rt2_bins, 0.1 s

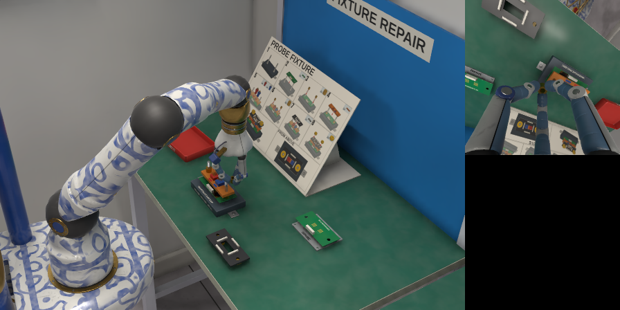R 467 82 124, -1 1 -100, -14 99 1, 11, tips 0 -13 146, 12 6 147, -12 6 146. Base. Camera -8 -1093 1131, 30 75 -60, 93 -37 0

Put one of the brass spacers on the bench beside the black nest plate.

0 131 111 120 128 128 128 255 128 128 128 128 128 128 128 128 128 128 128 128
